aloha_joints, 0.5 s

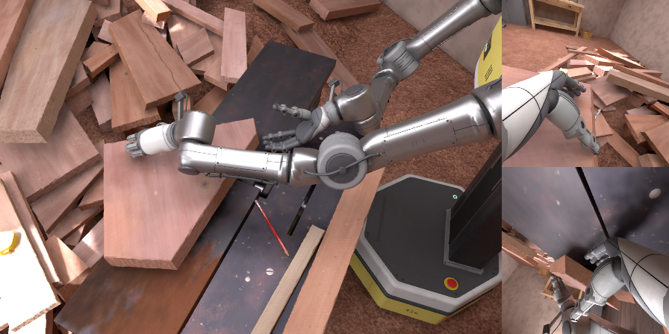R joints 37 1 -69 92 -21 -65 -107, 607 205 863, 90 38 20, 13 20 -97, 104, tips 9 -10 133, 25 112 135, 7 113 135, -11 113 131. L joints 53 30 -7 33 -131 38 -137, 915 317 832, 43 -60 -68, -75 -65 11, 104, tips 9 10 133, 25 -112 135, 7 -113 135, -10 -116 130. Torso joints 663. Camera 415 952 1678, 19 -57 -79, -95 -32 0
[0.918, 0.528, -0.125, 0.579, -2.281, 0.656, -2.396, 1.00, 0.009, 0.010, 0.133, 0.025, -0.112, 0.135, 0.007, -0.113, 0.135, -0.010, -0.116, 0.130, 0.646, 0.019, -1.202, 1.609, -0.368, -1.127, -1.871, 1.00, 0.009, -0.010, 0.133, 0.025, 0.112, 0.135, 0.007, 0.113, 0.135, -0.011, 0.113, 0.131, 0.663]

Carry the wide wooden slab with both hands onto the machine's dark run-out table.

[0.924, 0.524, -0.122, 0.550, -2.278, 0.671, -2.389, 1.00, 0.009, 0.010, 0.133, 0.025, -0.112, 0.135, 0.006, -0.113, 0.135, -0.022, -0.105, 0.133, 0.792, -0.025, -1.198, 1.369, -0.301, -0.998, -1.787, 1.00, 0.009, -0.010, 0.133, 0.025, 0.112, 0.135, 0.007, 0.113, 0.135, -0.011, 0.113, 0.131, 0.663]
